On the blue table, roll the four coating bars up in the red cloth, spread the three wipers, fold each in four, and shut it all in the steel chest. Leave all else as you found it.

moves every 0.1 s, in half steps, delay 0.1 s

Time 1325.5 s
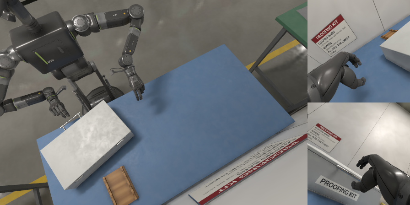C567 R348759340557546432530411464051t515514624i524580625m506580625r490540566l479539559e247733345 L462747365509594466454534582042t515482624i524424625m506425625r490460566l479461560e464697478

hold
hold
hold
B497500500
B486500500
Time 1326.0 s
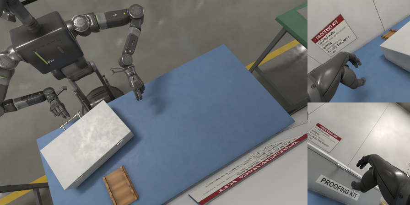C567 R348760339557546432530411464051t515514624i524580625m506580625r490540566l479539559e247734345 L462747365509594466454534582042t515482624i524424625m506425625r490460566l479461560e464697478

B472500500
B460500500
B455500501
R495496506500500500500 B456500501
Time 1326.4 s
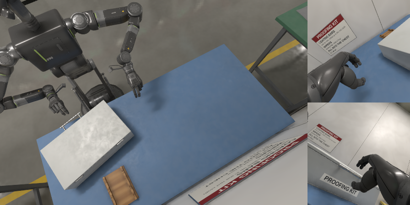C567 R342760350557547432530411464051t515514624i524580625m506580625r490540566l479539559e239734358 L456747376509594466454534582042t515482624i524424625m506425625r490460566l479461560e457696492

B465500501
B481500500
hold
hold
